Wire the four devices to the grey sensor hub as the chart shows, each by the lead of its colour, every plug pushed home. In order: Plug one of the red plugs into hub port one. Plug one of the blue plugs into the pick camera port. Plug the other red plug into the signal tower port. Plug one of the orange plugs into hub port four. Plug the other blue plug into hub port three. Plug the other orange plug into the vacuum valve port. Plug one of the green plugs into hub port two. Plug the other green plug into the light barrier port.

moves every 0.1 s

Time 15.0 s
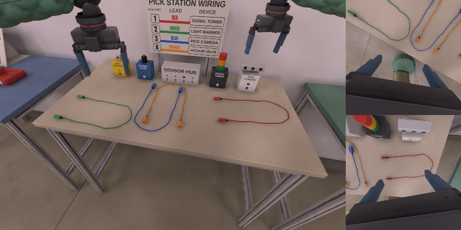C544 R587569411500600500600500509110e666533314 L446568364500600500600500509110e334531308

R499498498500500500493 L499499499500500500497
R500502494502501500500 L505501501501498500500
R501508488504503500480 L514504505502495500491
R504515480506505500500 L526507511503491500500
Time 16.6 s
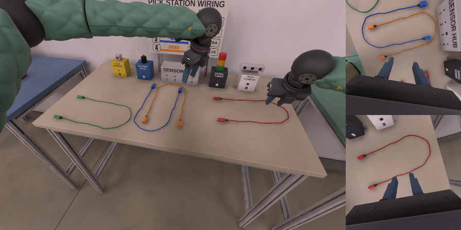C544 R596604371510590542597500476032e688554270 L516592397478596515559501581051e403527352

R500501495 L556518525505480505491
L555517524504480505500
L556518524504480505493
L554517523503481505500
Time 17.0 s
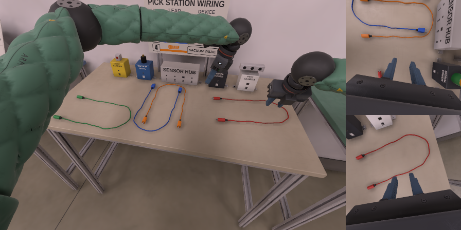C544 R595604371511590542597500475032e688554270 L540600408467594511534501594035e435531357

L552519522503482506497
L545525518502484505500
L534531513502486504500
L521534509502490503500
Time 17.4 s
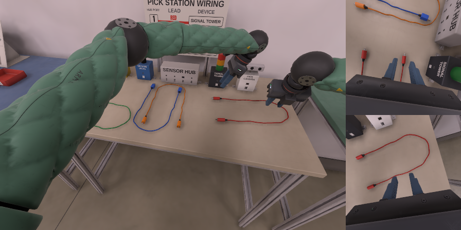C544 R595604370511590542597500475032e687554270 L557612415458591504512501599032e464541356

L511531505501493502500
L505525502501495501500
L503518501
L502511500501499500500
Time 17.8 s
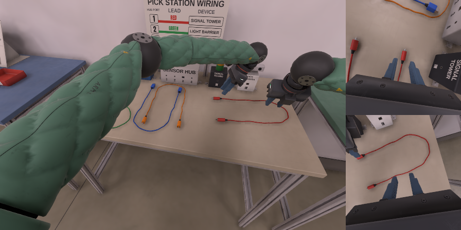C544 R595604370511590542597500475032e688554270 L560622417456590503506500600032e473549354

hold
L499499499
L499499499500500500500
hold
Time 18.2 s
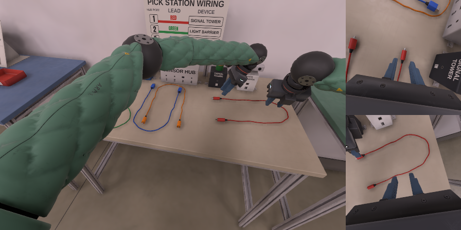C544 R595604370511590542597500475032e688554270 L560623417456590503506500600032e474550354

hold
hold
hold
L498498498
R498497498 L497497497
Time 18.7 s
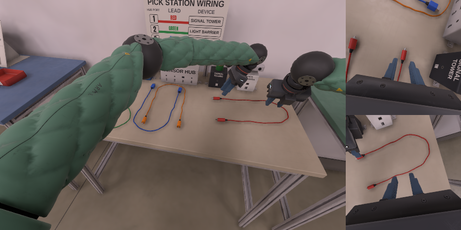C544 R595604370511590542597500475032e687554270 L560623417456590503506500600032e474550354

hold
L498497498
hold
hold
L495506499
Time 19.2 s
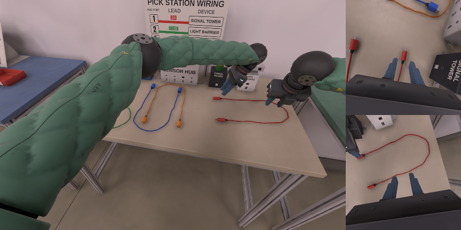C544 R595604370511590542597500475032e687554270 L559623417456590503506500600032e473549354

L491514500
L488519500
L488519500
L490516499
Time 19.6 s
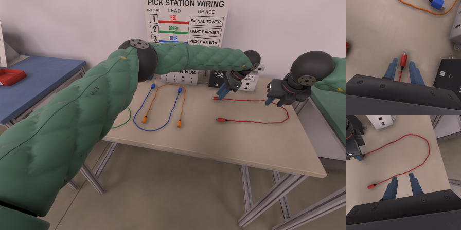C544 R595604370511590542597500475032e688554270 L555631417456590503506500600032e470553355

R499498498 L493510499
L496505499
hold
hold
L499498498500500500468
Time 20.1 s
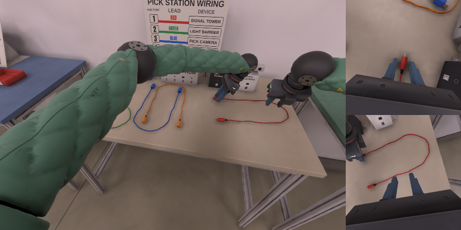C544 R595604370511590542597500475032e688554270 L554633417456590503506500600032e469555356

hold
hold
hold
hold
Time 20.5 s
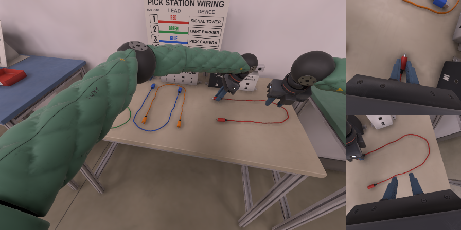C544 R595604370511590542597500475032e688554270 L554633417456590503506500600014e469555356

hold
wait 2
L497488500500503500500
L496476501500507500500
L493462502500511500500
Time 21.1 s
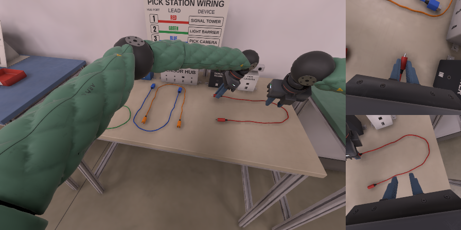C544 R595604370511590542597500475032e688554270 L553627417456590505512500599015e467552356

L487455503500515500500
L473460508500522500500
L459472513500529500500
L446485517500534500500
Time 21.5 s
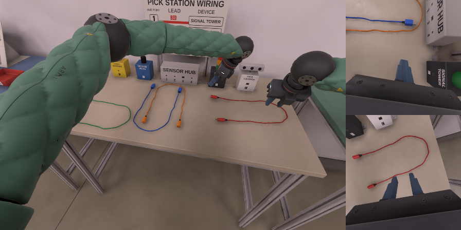C544 R595604370511590542597500475032e687554270 L541613422461590520546500589000e452539358

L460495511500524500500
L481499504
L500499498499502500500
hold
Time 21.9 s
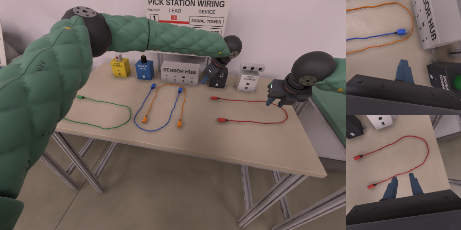C544 R595604370511590542597500475032e688554269 L534613424464590526559500581000e440535358

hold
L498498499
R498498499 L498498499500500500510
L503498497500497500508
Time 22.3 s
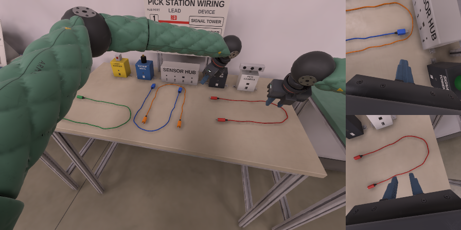C544 R595604370511590542597500475032e688554270 L534613424464590525559500581000e440535358

L511498494500493500519
L521497492500488500500
L529496490501483500524
L533499489501480500500
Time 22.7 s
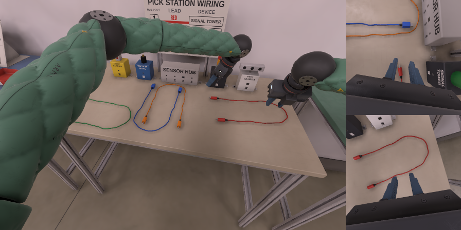C544 R595604370511590542597500475032e688554269 L544613421460590518542500591030e450537358

L533504489500479500500
L526512490500482500500
L520518491500485499500
L513518494501490499500
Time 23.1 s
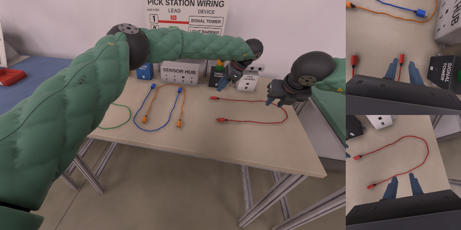C544 R595604370511590542597500475032e687554270 L554619418457590508518500598030e465544356

L508515496501493500503
L504509497
L501504497500499500500
L499499499
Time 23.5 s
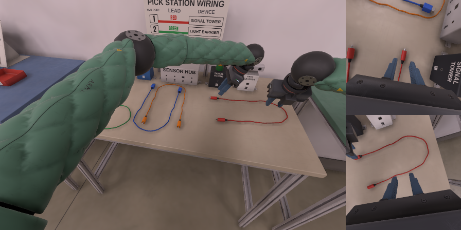C544 R595604370511590542597500475032e688554270 L556623417456590506514500599033e469548356

hold
hold
L498500499
L495506499
L491513500500499500500
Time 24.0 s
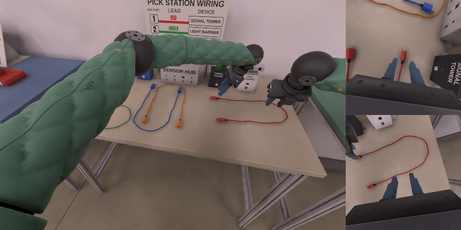C544 R595604370511590542597500475032e688554270 L555624417456590506514500599033e468548356

L489518500
L489519500
L491516500
L493511499
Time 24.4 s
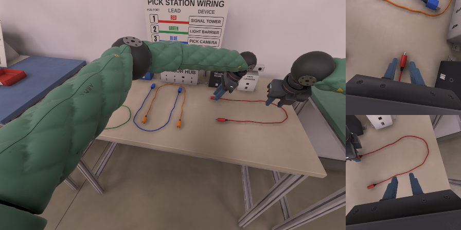C544 R595604370511590542597500475032e688554270 L551632418456590506513500599033e465552357

L496505499
hold
hold
L499498498500500499467
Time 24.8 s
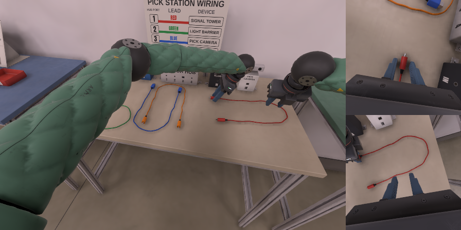C544 R595604370511590542597500475032e688554270 L551634418456590506513500599033e465553357

hold
L499498499
hold
hold
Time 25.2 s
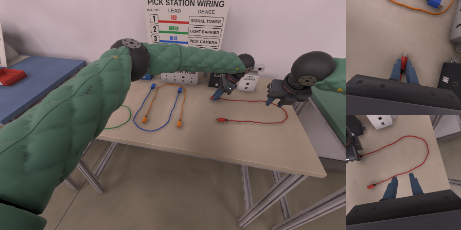C544 R595604370511590542597500475032e688554270 L551634418457590506513500599014e464553357

hold
L497488499500502500500
L495476500500506500500
L493463502500510500500
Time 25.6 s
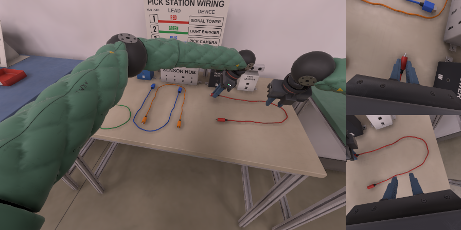C544 R595604370511590542597500475032e688554269 L550628418457590508519500598014e462550357

L489458503500514500500
L476461507500521500500
L461472512500528500500
L447484517500533500500
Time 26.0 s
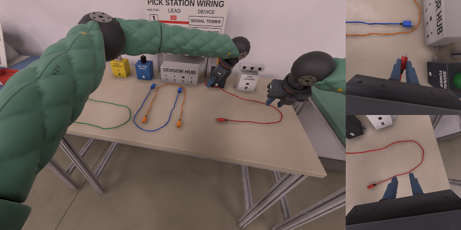C544 R595604370511590542597500475032e687554270 L538614422462590522550500586014e448538358

L440494518500535500500
L438499518499536500500
L440500518499536500500
L443500516500535500500
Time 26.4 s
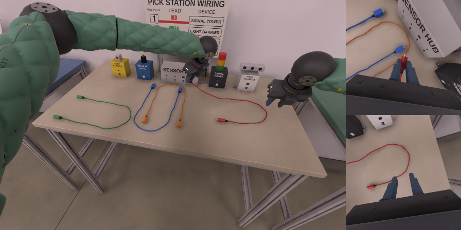C544 R595604370511590542597500475032e688554269 L514614430478590537587500550014e418533356

L447500514500533499500
L451499513500530499500
L454499513500528500500
L460500511500524500500
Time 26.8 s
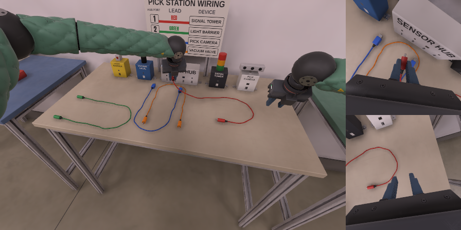C544 R596604370511590542597500475032e689554269 L494614436496590543600500510014e392534350

L466502511500521500500
L475508514500518500500
L484513517500515500500
L493515517500510500500
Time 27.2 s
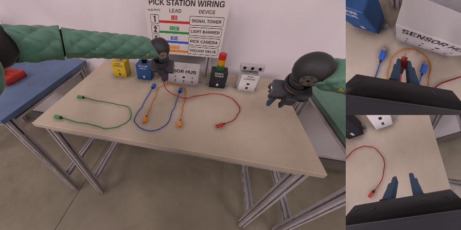C544 R596604370511590542597500475032e689554269 L486619443506591542599500485014e382539347

L498514515500505500500
L501511510501503500500
L501506506
L500502502
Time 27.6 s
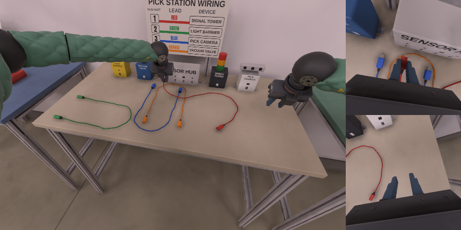C544 R596604370511590542597500475032e689554269 L486624447508590542598500481014e383543348

hold
L499499499
hold
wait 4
L499498502500501500500
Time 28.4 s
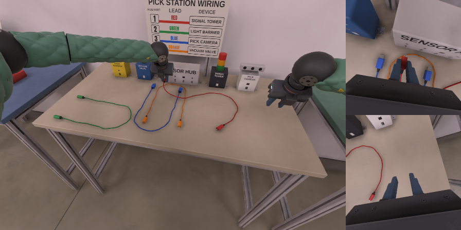C544 R596604370511590542597500475032e689554269 L486624447508590542598500481014e383544348

L499498507500502500500
L500498510e513505506
L501498510e514504506
L501497508
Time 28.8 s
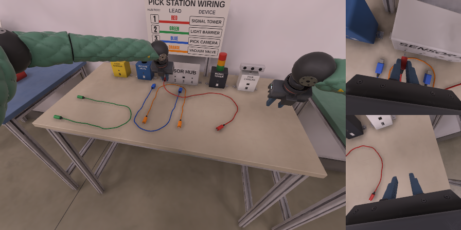C544 R596604370511590542597500475032e689554269 L486624451509590542598500479014e386544349

L500498506
L500498505
L500498505
L501498505
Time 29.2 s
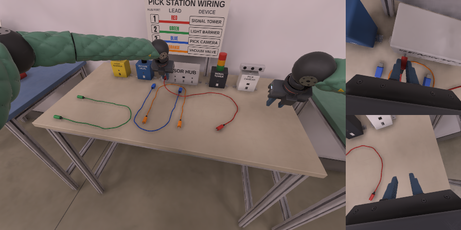C544 R596604370511590542597500475032e689554269 L487624454509590542598500479014e387544350

L501498506
L501498507
L501498508
hold
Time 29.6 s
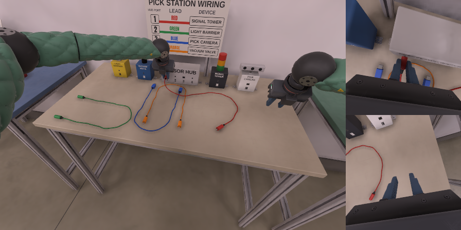C544 R596604371511590542597500475032e689554269 L487624456508591541598500480014e390545351

hold
hold
L499498501
L499498498
hold
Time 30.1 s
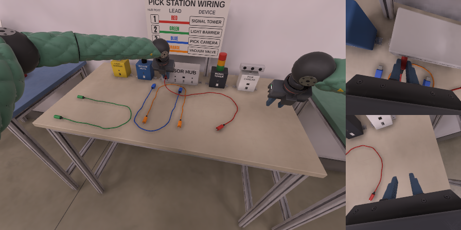C544 R596604370511590542597500475032e689554269 L487624456508591542598500480014e389545351

L499498498501500499518
hold
hold
hold
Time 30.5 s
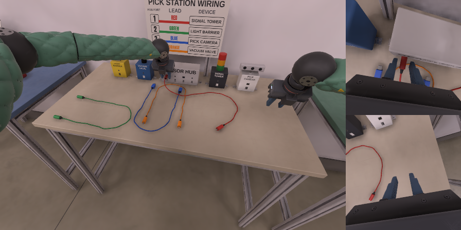C544 R596604370511590542597500475032e689554269 L487624455509590542598500480032e388545350

hold
hold
R490498505 L498491493
R480498511 L495483486
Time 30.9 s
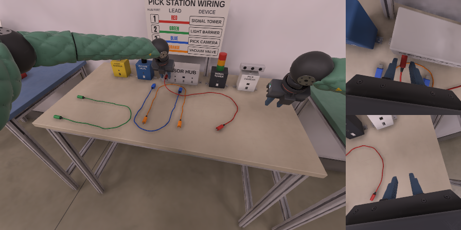C544 R593604372511590542597500475032e688554270 L486622454509590542598500480032e387544350

R468498519 L486475480500497500500
R460498525 L476474476499493500500
R452498530 L459478479500487500500
R447499534e466485571 L445485482500481500500e472487484
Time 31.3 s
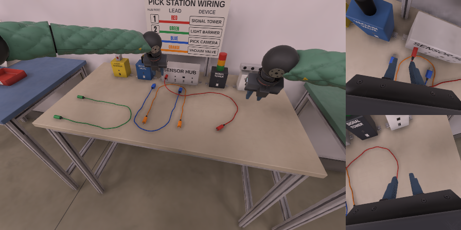C544 R577604383511590542597500475032e680549292 L474613445503590543600500493032e377537344

R444499536e461484570 L437491485500477500500
R444498536 L436491486500476500500
R445499535 L435493486499476500500
R444499536 L434493485499475500500
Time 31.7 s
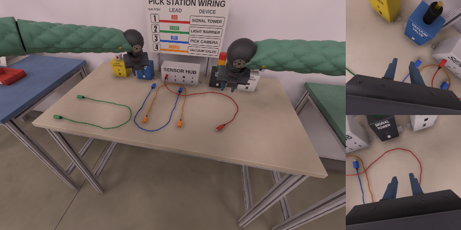C544 R554604398511590542597499475032e664544318 L448610439489590542596499528032e363533335

R444499536 L434494485500475500500
R445498535e448495551 L436493486500476501500e478498483
R444499536e444496549 L434492486500475501500e479497483
R445499535e444498545 L436493485500476500500e480499483
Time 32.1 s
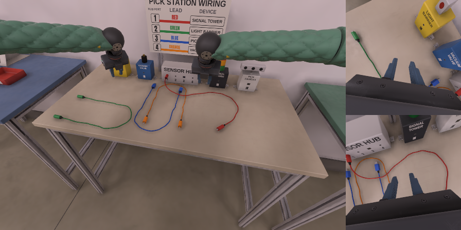C544 R531605413511590542597499475032e644541339 L422608434475590535581499559032e351530325

R446501534 L436494485500476500500
R448504534 L435493485500476500500
R457515528 L437494485500476501500
R468525521 L440494485499477501500
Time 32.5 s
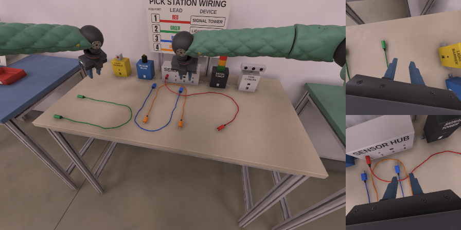C544 R512609426511590542597499475032e624542353 L396606428464590525556499583032e342531315

R481531513 L448493487499479501500e490503490
R491528507 L456493489500482501500e493502493
R498524503 L463494490500485501500e495502495
R498515501 L471496491500488500500
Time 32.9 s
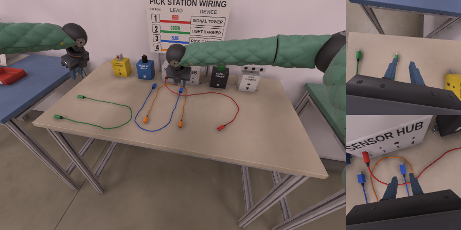C544 R508621429511590542597499475032e617548357 L378605423459590515534500594032e336531308

R499508500 L478496493500491500500
L484497495500493500500
L493498497
hold
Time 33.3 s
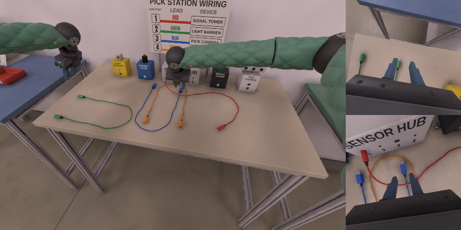C544 R507622430511590542597500475032e616549358 L372604422458590512526500596032e334531305

hold
hold
hold
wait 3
R503499499 L503497500
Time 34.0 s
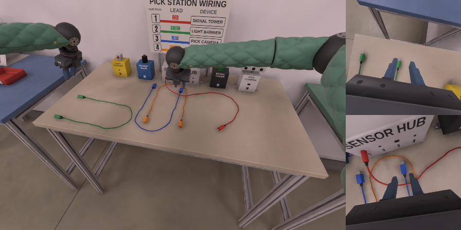C544 R507622430511590542597500475032e616549358 L372604422458590512527500596032e334531305

hold
hold
R501498499
hold
hold
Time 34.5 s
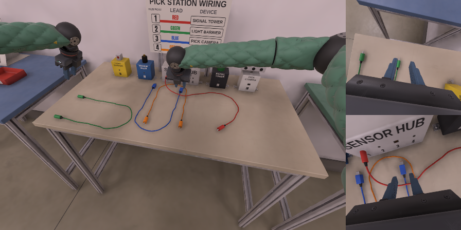C544 R508622430511590542597500475032e617549358 L372604422458590512527500596032e334531306

R502503502
R503511506 L502498499
R504518510
R504520510
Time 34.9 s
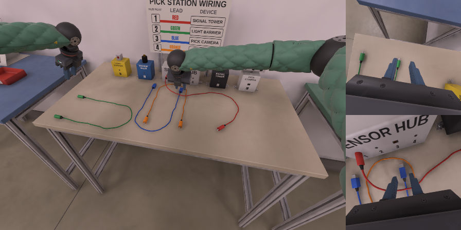C544 R508628433511590542597500475032e616552358 L372604422458590512527500596032e334531306

R504518509
R503513506
R502507504
hold
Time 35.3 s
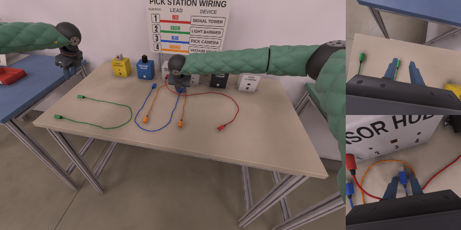C544 R509633436511590542597500475032e615555359 L372604422458590512527500596032e334531306

hold
R501499499500500500468
hold
hold
hold
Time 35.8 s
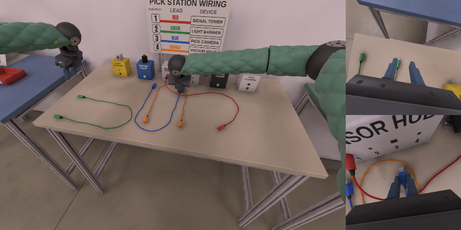C544 R509633436511590542597499475017e615555359 L372604422458590512527500596032e334531306

hold
hold
R502489498
R504478498
R507465498
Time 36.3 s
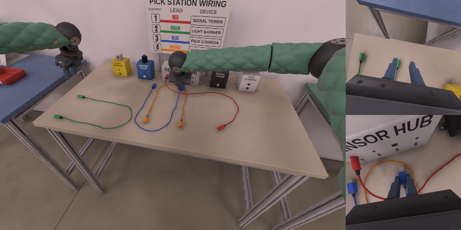C544 R510628435511590542597499475017e616553358 L372604422458590512527500596032e334531306

R511459497
R525460493500499500500e520484489
R541467489e532487482
R555481487e542493475
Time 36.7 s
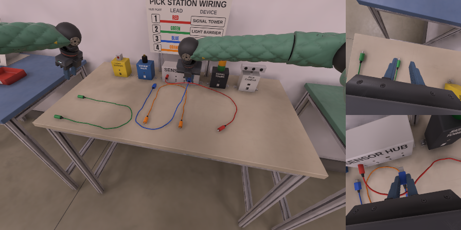C544 R522614432511590543597500476017e626546353 L373604422458590512527500596032e334531306

R560493485500499500500
R561500485
R562499485500499500500
R561500485
